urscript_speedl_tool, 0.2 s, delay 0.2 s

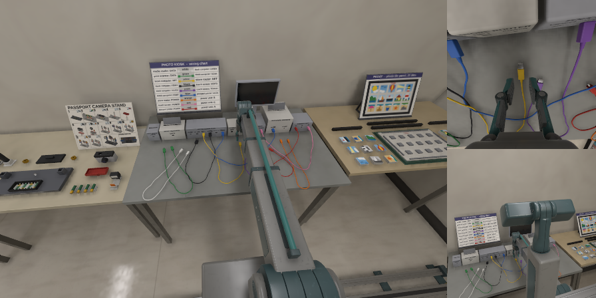R 109 748 789, 0 100 3, 100 0 2, 29. Base. Camera 1659, 0 73 68, 100 0 0

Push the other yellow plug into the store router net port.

speedl(in_tool([0.001, 0.002, 0.021, 0.00, 0.00, 0.00]), a=5)
rq_move(177)
set_base([0.000, 0.000, 0.00])
